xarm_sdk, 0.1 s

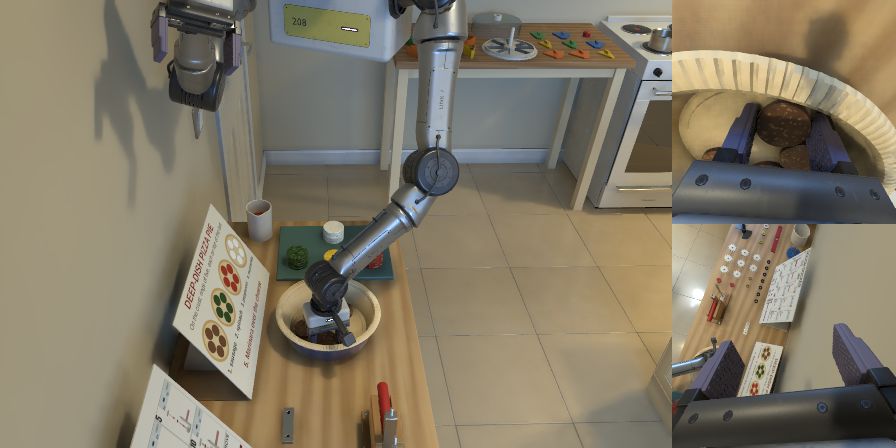R 609 22 727, 64 31 -70, 69 -63 35, 94. L 448 156 26, 0 0 -100, 65 -76 0, 53. Base. Camera 1296 525 1044, -74 -30 -60, -39 92 1
right.set_servo_cartesian([609.0, 22.1, 727.4, 153.9, -38.3, 64.7])
right.set_gripper_position(850)
left.set_servo_cartesian([447.6, 156.4, 26.4, -179.9, -0.1, 40.3])
left.set_gripper_position(484)
base.move(0.0, 0.0, 0.0)

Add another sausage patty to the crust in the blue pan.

left.set_servo_cartesian([447.6, 156.4, 25.4, -179.9, -0.1, 40.3])
left.set_gripper_position(619)
base.move(0.0, -0.1, 0.0)
